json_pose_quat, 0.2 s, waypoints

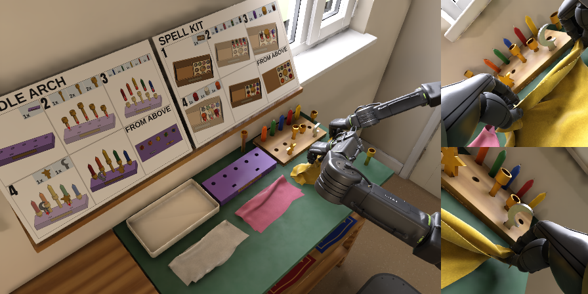R 625 -147 38, 1 0 -100, 100 0 1, 0, tips 12 38 104, 18 43 106, 3 41 107, -11 38 102, -24 40 92. L 574 30 74, 4 0 -100, -100 0 -4, 0, tips 14 -37 102, 18 -49 105, 4 -48 105, -11 -44 103, -24 -46 92. Base. Camera 120 905 1091, 53 -45 -72, -65 -76 0
{"right": {"position": [0.625, -0.147, 0.038], "rotation": [0.003, 0.708, 0.706, 0.005], "gripper": 0.000, "thumb": [0.012, 0.038, 0.104], "index": [0.018, 0.043, 0.106], "middle": [0.003, 0.041, 0.107], "ring": [-0.011, 0.038, 0.102], "little": [-0.024, 0.040, 0.092]}, "left": {"position": [0.574, 0.030, 0.074], "rotation": [0.014, -0.705, 0.709, -0.013], "gripper": 0.000, "thumb": [0.014, -0.037, 0.102], "index": [0.018, -0.049, 0.105], "middle": [0.004, -0.048, 0.105], "ring": [-0.011, -0.044, 0.103], "little": [-0.024, -0.046, 0.092]}, "base": [0.000, 0.000, 0.000]}

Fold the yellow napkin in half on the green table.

{"right": {"position": [0.614, -0.142, 0.077], "rotation": [0.003, 0.708, 0.707, 0.006], "thumb": [0.019, 0.075, 0.077], "index": [0.014, 0.018, 0.092], "middle": [0.006, 0.025, 0.097], "little": [-0.023, 0.040, 0.092]}, "left": {"position": [0.575, 0.036, 0.108], "rotation": [0.013, -0.706, 0.708, -0.012], "thumb": [0.015, -0.049, 0.097], "index": [0.017, -0.039, 0.101], "middle": [0.004, -0.043, 0.103]}, "base": [0.000, -0.001, 0.000]}
